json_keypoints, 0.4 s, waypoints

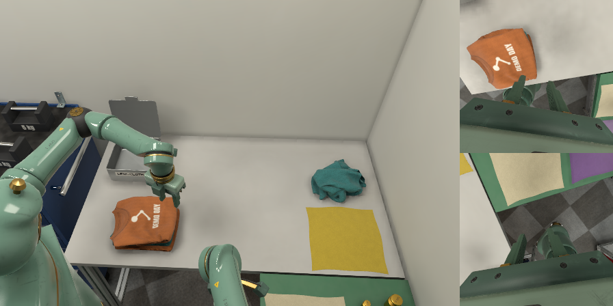R 439 -204 221, 10 -9 -99, -64 -77 0, 42. L 449 167 219, 0 0 -100, 49 -87 0, 43. Base. Camera 255 -476 1131, 37 57 -74, 83 -56 -1
{"right": {"points": [426.8, -193.5, 339.6, 458.8, -179.9, 220.6, 418.7, -227.7, 220.7]}, "left": {"points": [448.9, 167.3, 338.7, 464.7, 139.7, 218.7, 433.8, 194.8, 218.6]}, "base": [0.0, 0.0, 0.000]}

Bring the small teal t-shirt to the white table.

{"right": {"points": [426.8, -194.3, 339.7, 458.8, -180.7, 220.7, 418.6, -228.5, 220.8]}, "left": {"points": [448.9, 167.4, 338.6, 464.7, 139.8, 218.7, 433.7, 194.9, 218.6]}, "base": [10.5, -9.1, 0.042]}
